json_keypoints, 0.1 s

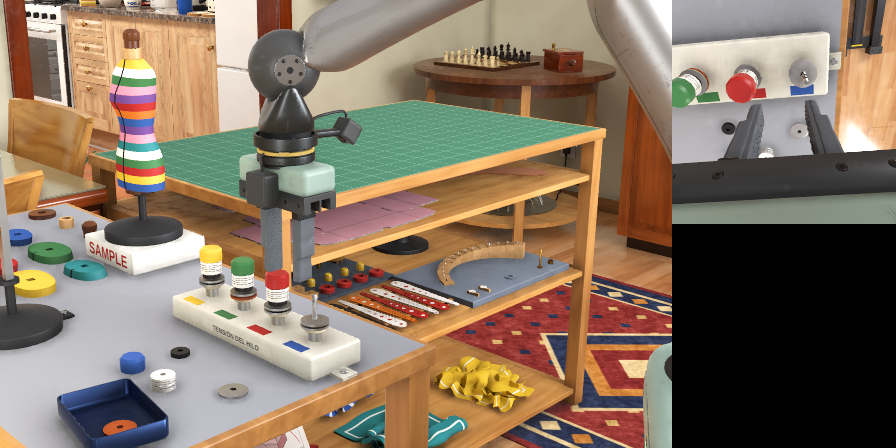R 544 142 119, 0 0 -100, -87 50 0, 39. Base. Camera 207 1084 465, 27 -92 -29, -96 -28 0
{"arm": {"points": [543.4, 141.7, 239.4, 569.2, 127.1, 119.4, 518.1, 156.4, 119.3]}, "base": [0.0, 0.0, 0.000]}

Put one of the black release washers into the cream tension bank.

{"arm": {"points": [586.8, 147.7, 224.6, 611.6, 133.0, 104.5, 561.2, 161.9, 104.6]}, "base": [0.0, 0.1, 0.000]}
